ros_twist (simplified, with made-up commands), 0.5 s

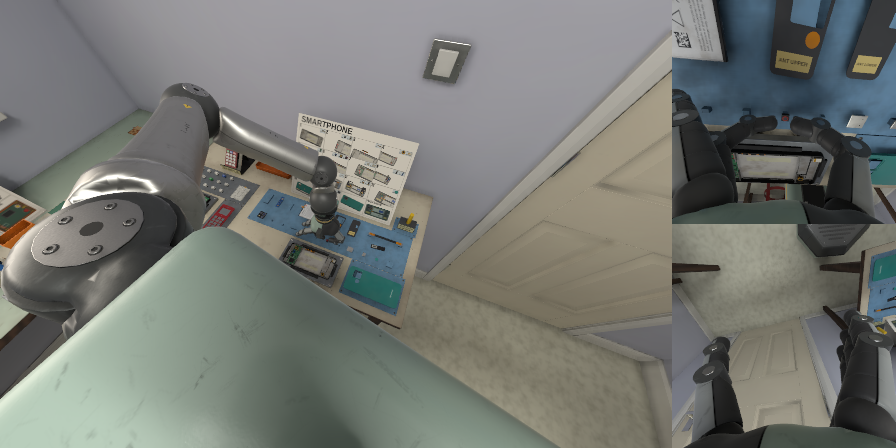R 396 -398 1214, 0 0 -100, 0 100 0, 126, tips 0 -75 145, 23 74 147, 0 74 147, -23 74 147. L 406 269 797, 0 0 -100, 18 -98 0, 13, tips 0 16 129, 23 -101 131, 0 -15 131, -23 -102 129. Base. Head 33 58. Camera 112 37 1503, 44 29 -85, 55 -84 0

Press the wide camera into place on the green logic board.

right_twist: {linear: {x: 0.000, y: 0.000, z: 0.000}, angular: {x: 0.00, y: 0.00, z: 0.00}}
right_gripper: {position: 0.126}
right_thumb: {thumb_x: 0.000, thumb_y: 0.000, thumb_z: 0.000}
right_index: {index_x: 0.000, index_y: 0.000, index_z: 0.000}
right_middle: {middle_x: 0.000, middle_y: 0.000, middle_z: 0.000}
right_ring: {ring_x: 0.000, ring_y: 0.000, ring_z: 0.000}
left_twist: {linear: {x: 0.000, y: -0.001, z: -0.009}, angular: {x: 0.00, y: 0.00, z: 0.00}}
left_gripper: {position: 0.006}
left_thumb: {thumb_x: 0.000, thumb_y: -0.010, thumb_z: 0.000}
left_index: {index_x: 0.000, index_y: 0.000, index_z: 0.000}
left_middle: {middle_x: 0.000, middle_y: 0.009, middle_z: 0.000}
left_ring: {ring_x: 0.000, ring_y: 0.000, ring_z: 0.000}
cmd_vel: {linear: {x: 0.000, y: 0.000}, angular: {z: 0.000}}
head: {pan: 0.00, tilt: 0.00}
